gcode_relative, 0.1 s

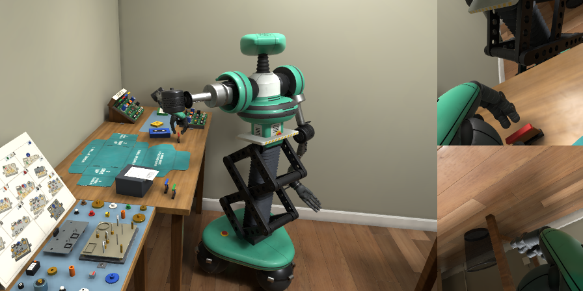R -200 -287 452, -95 32 -1, -20 -63 -75, 96, tips 15 -12 123, 21 106 124, 4 106 125, -13 107 122, -28 104 102. L 324 312 859, 0 1 -100, 50 86 0, 24, tips 15 -27 124, 24 -66 125, 6 -67 125, -10 -40 66, -21 -39 59. Base. Camera -1057 1303 1546, 67 -62 -41, -66 -75 7

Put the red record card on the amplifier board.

T2 G91 G1 X0.2 Y-0.4 Z-2.1
